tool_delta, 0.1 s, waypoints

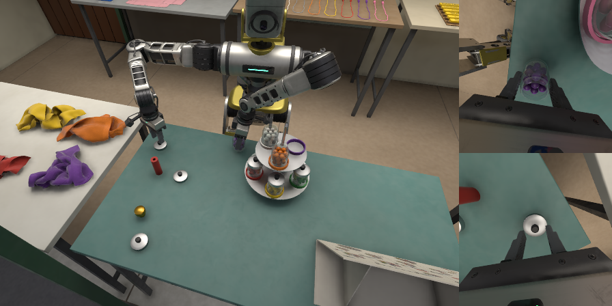R -319 780 756, 0 100 -1, -75 0 67, 41. L 28 786 739, -17 99 3, -21 0 -98, 55. Base. Camera 832, -1 76 65, 100 2 0

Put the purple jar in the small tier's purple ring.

R500499500 L498500486501500500494 B500500500
